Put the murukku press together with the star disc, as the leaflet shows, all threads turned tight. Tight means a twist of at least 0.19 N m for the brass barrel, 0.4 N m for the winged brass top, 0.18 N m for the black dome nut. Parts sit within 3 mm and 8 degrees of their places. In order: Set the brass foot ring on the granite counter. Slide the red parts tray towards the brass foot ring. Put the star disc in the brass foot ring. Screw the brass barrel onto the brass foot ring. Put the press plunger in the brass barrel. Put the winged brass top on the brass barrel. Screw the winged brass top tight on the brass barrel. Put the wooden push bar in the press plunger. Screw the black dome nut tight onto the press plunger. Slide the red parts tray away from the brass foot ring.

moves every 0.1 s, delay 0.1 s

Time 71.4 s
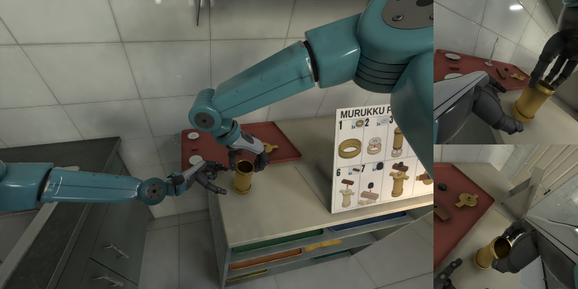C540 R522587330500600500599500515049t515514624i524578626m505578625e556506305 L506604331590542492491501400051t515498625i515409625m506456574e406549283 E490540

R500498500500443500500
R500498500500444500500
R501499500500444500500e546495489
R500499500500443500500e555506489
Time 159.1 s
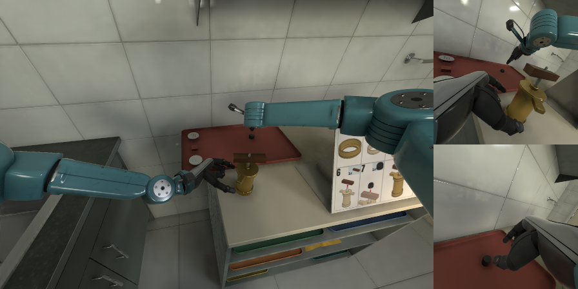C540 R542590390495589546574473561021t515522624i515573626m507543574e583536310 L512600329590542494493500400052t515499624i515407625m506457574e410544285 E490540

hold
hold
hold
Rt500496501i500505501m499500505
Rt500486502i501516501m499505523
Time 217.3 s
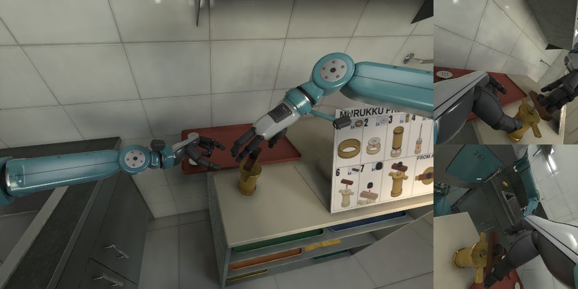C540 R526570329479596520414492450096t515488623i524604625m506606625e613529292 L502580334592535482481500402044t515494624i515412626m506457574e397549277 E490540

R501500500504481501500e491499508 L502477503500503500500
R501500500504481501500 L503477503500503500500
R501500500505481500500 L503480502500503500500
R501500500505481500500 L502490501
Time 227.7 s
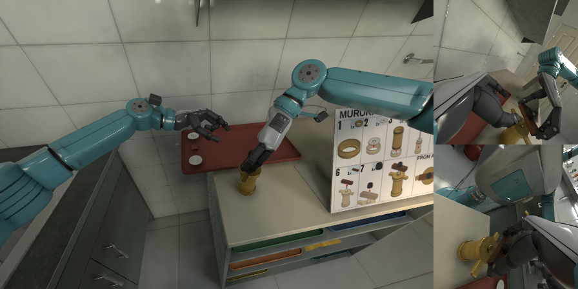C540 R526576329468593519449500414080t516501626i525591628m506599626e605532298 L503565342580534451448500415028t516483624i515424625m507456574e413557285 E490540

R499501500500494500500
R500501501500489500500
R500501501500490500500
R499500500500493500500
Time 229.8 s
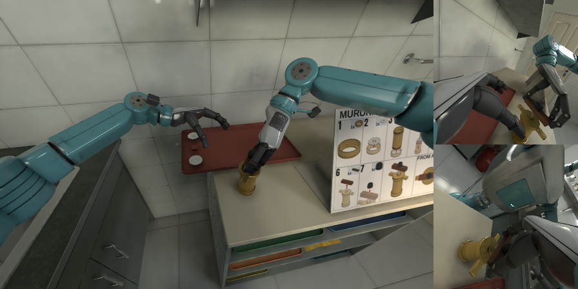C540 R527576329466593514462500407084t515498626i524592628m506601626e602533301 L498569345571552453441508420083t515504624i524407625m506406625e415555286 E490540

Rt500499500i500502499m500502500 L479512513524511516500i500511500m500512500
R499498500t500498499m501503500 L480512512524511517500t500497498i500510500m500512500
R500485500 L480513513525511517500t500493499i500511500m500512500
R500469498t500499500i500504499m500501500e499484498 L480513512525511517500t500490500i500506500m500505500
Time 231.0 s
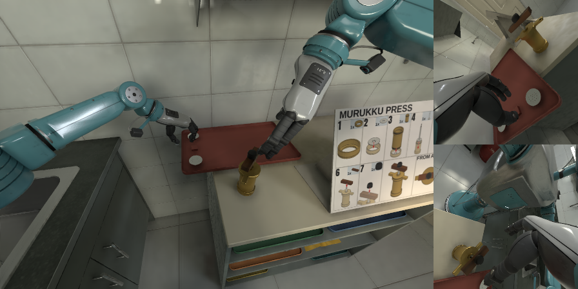C540 R531547319474591532455518412096t515489623i524604625m506606626e608520293 L471587363504598521404509473035t515479624i524430625m506429625e412545286 E490540

R508467478509505495500i500501500e505481485 L488510506514506509500t500504501
R507470480508504496500e503483487
R505481487505503497500e501489492 L500500500
R502493495502501499500 L500499500500500500500
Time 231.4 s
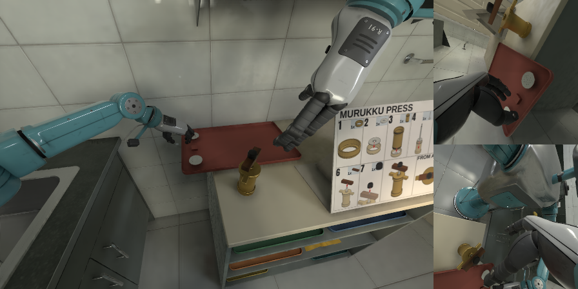C540 R535533309483587547451534420096t515488623i524604625m506606626e611511286 L465591366493591541401500483036t515479624i524428625m506428625e408546284 E490540

hold
hold
L500500500
hold
hold
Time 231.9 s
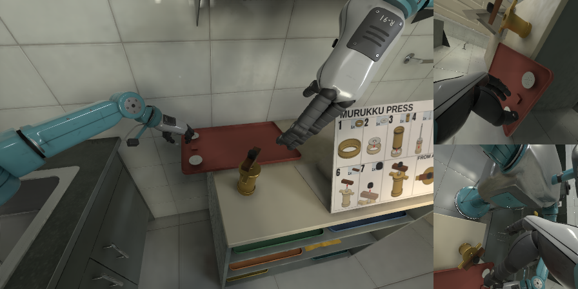C540 R535532309483586547451534420096t515488623i524604625m506606626e611510285 L465591366493591542401500483036t515479624i524428625m506428625e408546284 E490540

hold
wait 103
R498517506495498502500
R496534512491497504500
R495543515489496505500
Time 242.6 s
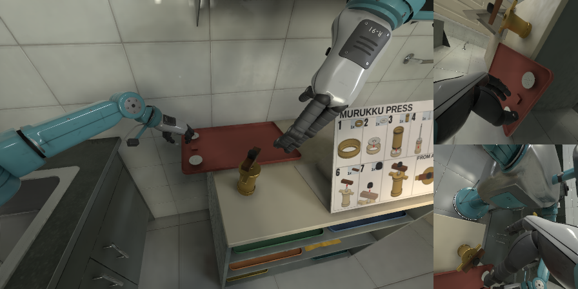C540 R534537310481588543452530418096t515488623i524604625m506606626e611512286 L465591366493591542401500483036t515479624i524428625m506428625e408546284 E490540

R494542515489496506500e501523510
R494542514489496506500e499519509
R495542514489496506500
R495541512490496505500
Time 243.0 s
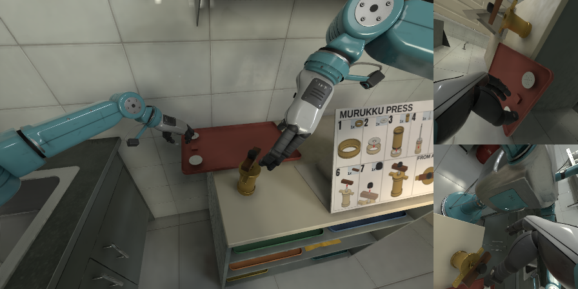C540 R531555316472592527455512412096t515488623i524604625m506606626e611521291 L465591366493591541401500483036t515479624i524428625m506428625e408546284 E490540

R495540511492497504500
R496535507495498502500
R498529504497499501500
R498522501e500505501
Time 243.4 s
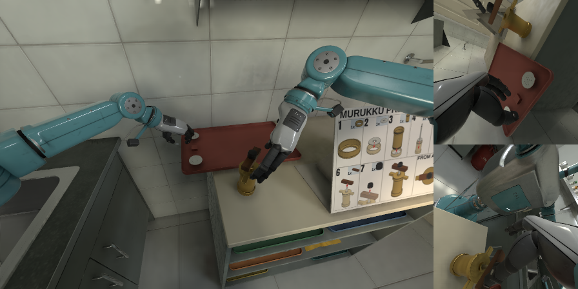C540 R529570319466593516458500409096t515488623i524604625m506606626e609530295 L465591366493591541401500483036t515479624i524428625m506428625e408546284 E490540

R498517501e499502501
R497508502e498502502
R496503504 L500501500
R496500505 L499506503
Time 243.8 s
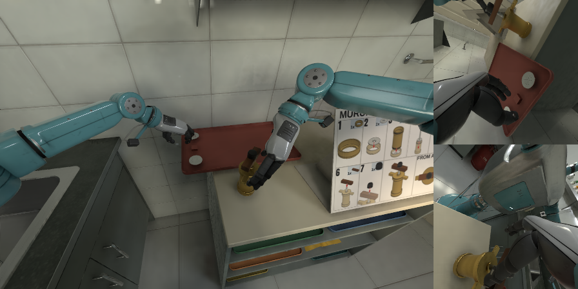C540 R528576320466593515458499409096t515488623i524604625m506606626e609532296 L465591366493591541401500483036t515479624i524428625m506428625e408546284 E490540

R496500504 L498510507
L499513508
R500497500 L499514508
R505483498 L498514508
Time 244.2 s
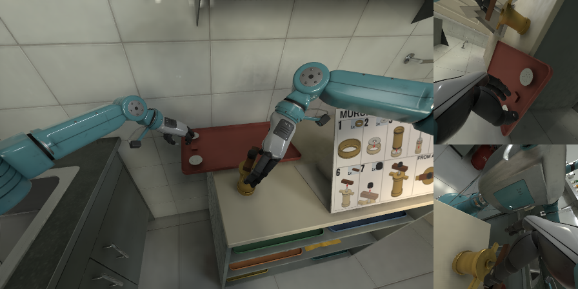C540 R527576321466593515458500409096t516488623i524604625m506606626e607532297 L465595368493591541401500483036t515479624i524428625m506428625e410548285 E490540

R509468496501500500500 L499513508
R508459493503501499500e506481491 L499513507501499500500
R506457490506502497500 L499513507
R505457487509503496500 L498515505
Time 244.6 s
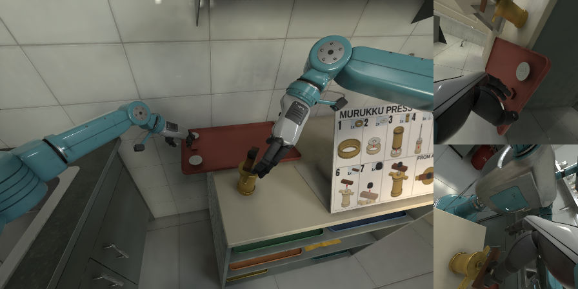C540 R530565320467593517458501409096t516488623i524604625m506606626e609528295 L464601371493591541401500483036t515479624i524428625m506428625e413552286 E490540

R506458485511504495500 L499516504
R506458485511504494500 L500515503
R506458484511504494500e502477488 L500513501
R505459484511504494500e500474487 L500508500
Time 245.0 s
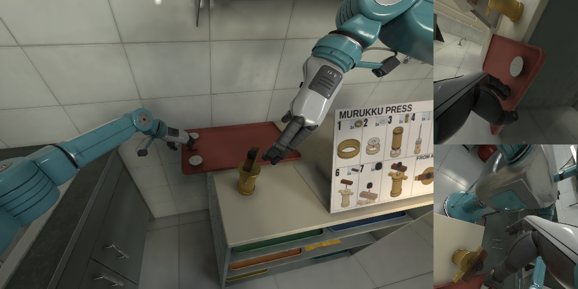C540 R533545314476591535453520414096t516488623i524604625m506606626e611520290 L464608374493591542402500483036t515479624i524428625m506428625e417556287 E490540

R505462485511504495500
R503476491507502497500
hold
R500499501
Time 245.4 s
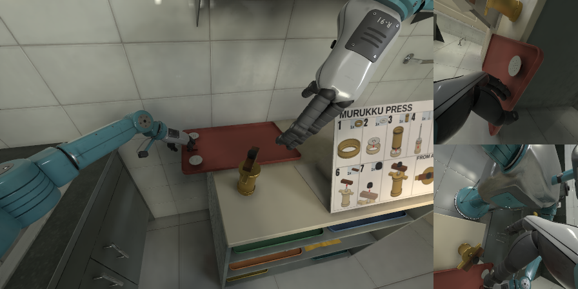C540 R535532309483587547451534420096t516488623i524604625m506606626e611511286 L464608374493590542402501482036t515479624i523428625m506428625e417557287 E490540

hold
R500500500 Li501499501
hold
hold
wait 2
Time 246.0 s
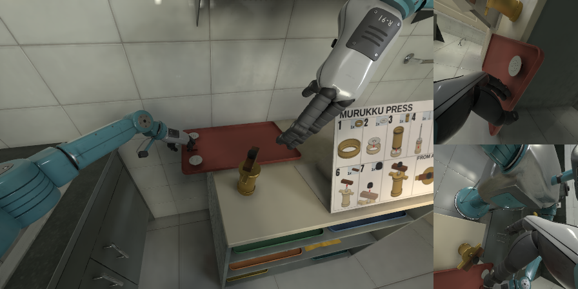C540 R535532309482587547451534419096t516488623i524604625m506606626e611511286 L464608373493590542402501482036t515479624i524428626m506428625e417556287 E490540

hold
Li501498500
hold
hold
Li501498500
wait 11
Li500498501
hold
hold
hold
hold
Li501498500e500495501
Le500486503
Le500481503
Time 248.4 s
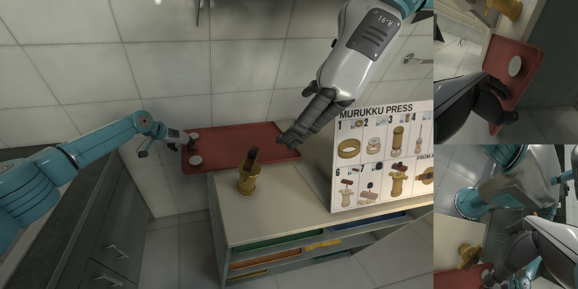C540 R535532309482587547451534419096t516488623i524604625m506606626e611511286 L464608373493590542402501482036t515479624i524428626m506428625e417556287 E490540

Le501481503
Le503482504
Le504483503
Le506483503
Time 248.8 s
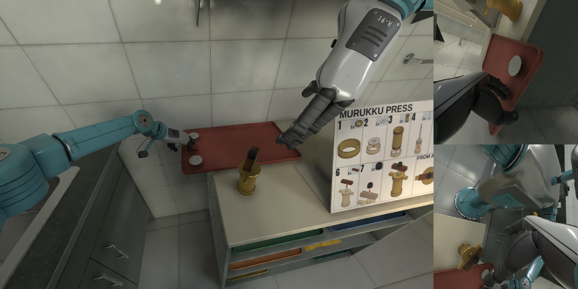C540 R535532309483587547451534419096t516488623i524604625m506606626e611511286 L464608374493590542402501482036t515479624i524428625m506428625e417548288 E490540

Le507484503
Le508485503
Le509486503
Le510487503
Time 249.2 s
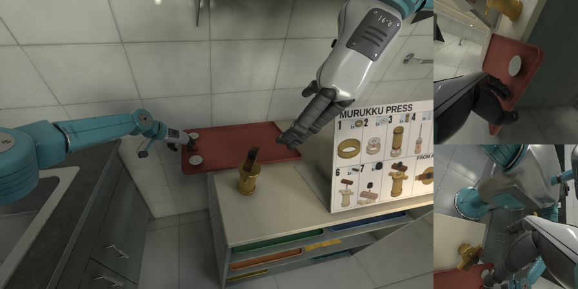C540 R535532309482587547451534419096t516488623i524604625m506606626e611511286 L464608374493590542402501482036t515479624i524428625m506428625e419541289 E490540

Le509489502
hold
hold
hold
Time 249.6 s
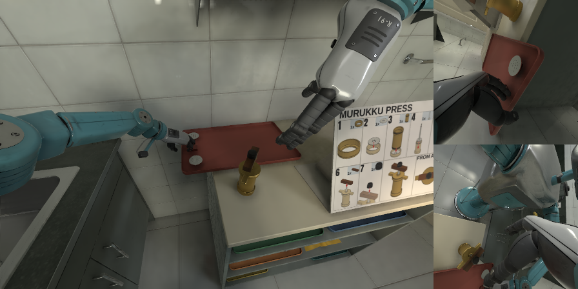C540 R535532309482587547451534419096t516488623i524604625m506606626e611511286 L464608374493590542402501482036t515479624i524428625m506428625e422537290 E490540

hold
L500503500t500499500
L499504500499500501500t500495500i500504500m500505500
L499505500i500505500
L499505500499500501500t500495500m500505500
Lt500496500i500505500m500505500
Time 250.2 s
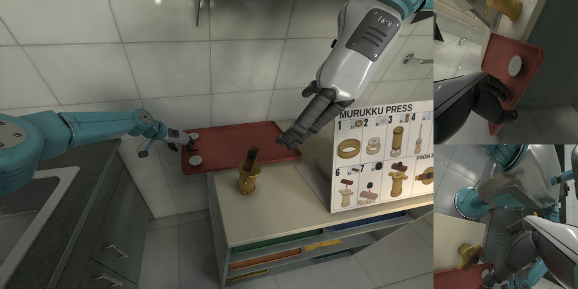C540 R535532309482587547451534419096t516488623i524604625m506606626e611511286 L464609374493591542402500482030t515475624i524429625m506431625e422537290 E490540

Lt500496500i500505500m500505500
Lt500496500i500505500m500505500
Lt500496500i500505500m500505500
Lt499496500i500505500m500505500
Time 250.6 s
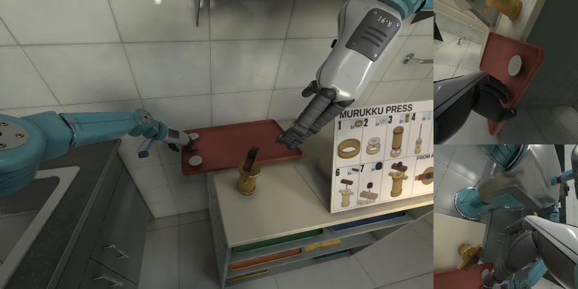C540 R535532309482587547451534419096t516488623i524604625m506606626e611511286 L464609374493591541402500482020t516471624i524435625m506437625e423538290 E490540

Lt499496500i500505500m500505500
Lt500496500i500506500m500505500
Lt500495500i500506500m500505500
Lt500495500i500506500m500505500
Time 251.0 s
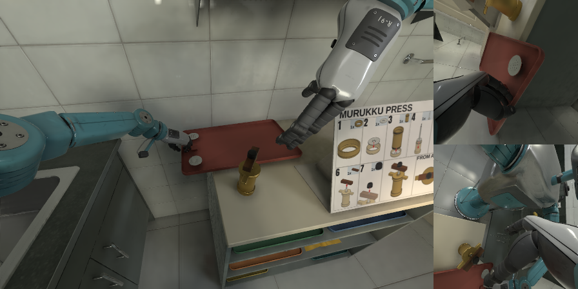C540 R535532309482587547451534419096t516488623i524604625m506606626e611511286 L464609374493591541402500482009t515466624i523441626m506444625e423538290 E490540

L500501499t500495500i500506500m500504500
L500499499t500499499i500502499m500501499
L500498500t501490496i499503498m500504497
Lt502482492i499506496m499508495
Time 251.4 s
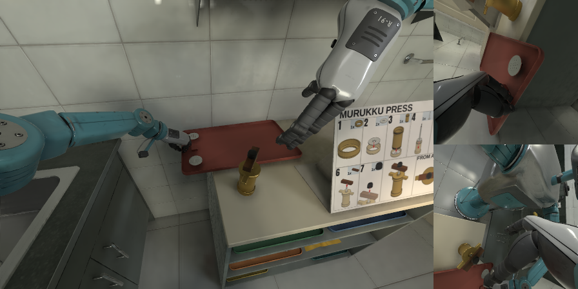C540 R535532309482587547451534419096t516488623i524604625m506606626e611511286 L464609374492591541402500482000t515463625i523447626m506448626e423537290 E490540

Lt503478491i498509496m499510495
L500501499t502486495i499505498m499507497
Lt502485495i499506498
Lm499507496
Lt502483493i498507497m499509495
Lt503480491i498508496m499510494
Lm499510495
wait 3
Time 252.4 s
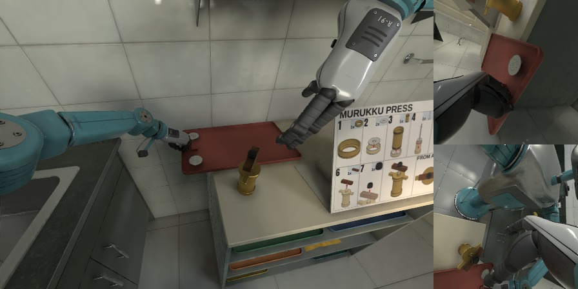C540 R535532309482587547451534419096t516488623i524604625m506606626e611511286 L464608373492591541402500482000t515460623i524448624m506448624e423537290 E490540

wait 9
B500499500
B500490500
B500476500
B500461500
B500450500
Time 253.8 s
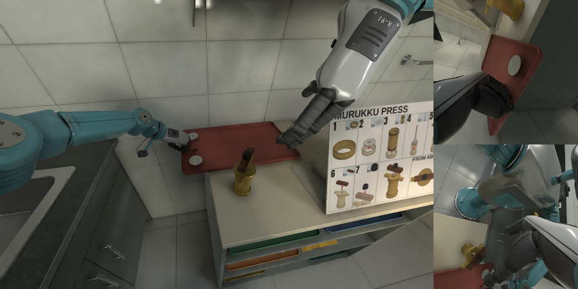C540 R535532309483587547451534419096t516488623i524604625m506606626e610511285 L464608373493591541402500482000t515460624i524448624m506449624e421537290 E490540

R502501501500500500500 B500444501
B500445501
B500452500
B500464500
